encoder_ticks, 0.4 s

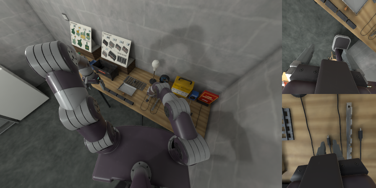R joints -20 77 22 52 -52 17 86, 578 -53 40, 36 -12 -93, -29 -96 1, 26. L joints 30 19 11 104 0 45 -30, 392 379 372, 0 0 -100, 0 -100 0, 94. Torso joints 871. Base. Camera 13 10 934, 54 6 -84, 11 -99 0
1818,2927,2301,2640,1453,2243,3028,26,2388,2269,2176,3232,2049,2563,1708,94,871,0,0,2048

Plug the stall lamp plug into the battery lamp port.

1824,2995,2270,2595,1471,2240,3006,18,2388,2269,2176,3232,2049,2563,1708,94,871,0,0,2048
